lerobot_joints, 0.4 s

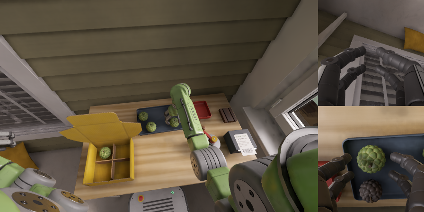R joints -4 -16 64 51 43 -123 -41, 491 -167 67, 0 0 -100, 3 100 0, 66, tips 19 -41 146, 18 41 146, -18 41 146, -18 -41 146. L joints 57 13 44 64 63 -137 -74, 412 620 207, 27 9 -96, -30 96 0, 16, tips 18 15 146, 18 -16 146, -18 -16 147, -18 16 147. Torso joints 726. Base. Camera 104 -9 802, 56 -9 -82, -15 -99 0
{"right_j1.pos": -4.0, "right_j2.pos": -15.7, "right_j3.pos": 63.7, "right_j4.pos": 51.4, "right_j5.pos": 43.1, "right_j6.pos": -123.4, "right_j7.pos": -41.5, "right_grip.pos": 52, "right_thumb_x.pos": 18.6, "right_thumb_y.pos": -41.0, "right_thumb_z.pos": 146.3, "right_index_x.pos": 18.4, "right_index_y.pos": 40.9, "right_index_z.pos": 146.4, "right_middle_x.pos": -18.4, "right_middle_y.pos": 40.7, "right_middle_z.pos": 146.4, "right_ring_x.pos": -18.4, "right_ring_y.pos": -40.7, "right_ring_z.pos": 146.3, "left_j1.pos": 56.8, "left_j2.pos": 12.7, "left_j3.pos": 43.5, "left_j4.pos": 64.4, "left_j5.pos": 62.6, "left_j6.pos": -136.9, "left_j7.pos": -73.5, "left_grip.pos": 12, "left_thumb_x.pos": 18.4, "left_thumb_y.pos": 15.4, "left_thumb_z.pos": 146.4, "left_index_x.pos": 18.4, "left_index_y.pos": -16.3, "left_index_z.pos": 146.2, "left_middle_x.pos": -18.4, "left_middle_y.pos": -16.0, "left_middle_z.pos": 146.9, "left_ring_x.pos": -18.4, "left_ring_y.pos": 15.8, "left_ring_z.pos": 146.6, "t1.pos": 726.2, "forward.pos": 0.0, "left.pos": 0.0, "turn_left.pos": 0.0}

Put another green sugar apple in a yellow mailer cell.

{"right_j1.pos": -4.0, "right_j2.pos": -14.8, "right_j3.pos": 60.3, "right_j4.pos": 51.3, "right_j5.pos": 40.7, "right_j6.pos": -119.3, "right_j7.pos": -43.8, "right_grip.pos": 52, "right_thumb_x.pos": 18.6, "right_thumb_y.pos": -40.8, "right_thumb_z.pos": 146.3, "right_index_x.pos": 18.4, "right_index_y.pos": 40.4, "right_index_z.pos": 146.4, "right_middle_x.pos": -18.4, "right_middle_y.pos": 40.7, "right_middle_z.pos": 146.4, "right_ring_x.pos": -18.4, "right_ring_y.pos": -40.7, "right_ring_z.pos": 146.3, "left_j1.pos": 56.9, "left_j2.pos": 12.7, "left_j3.pos": 43.5, "left_j4.pos": 64.4, "left_j5.pos": 62.6, "left_j6.pos": -136.9, "left_j7.pos": -73.5, "left_grip.pos": 13, "left_thumb_x.pos": 18.4, "left_thumb_y.pos": 15.5, "left_thumb_z.pos": 146.4, "left_index_x.pos": 18.4, "left_index_y.pos": -16.4, "left_index_z.pos": 146.2, "left_middle_x.pos": -18.4, "left_middle_y.pos": -16.1, "left_middle_z.pos": 146.9, "left_ring_x.pos": -18.4, "left_ring_y.pos": 15.9, "left_ring_z.pos": 146.5, "t1.pos": 726.2, "forward.pos": -0.1, "left.pos": -0.1, "turn_left.pos": 0.0}
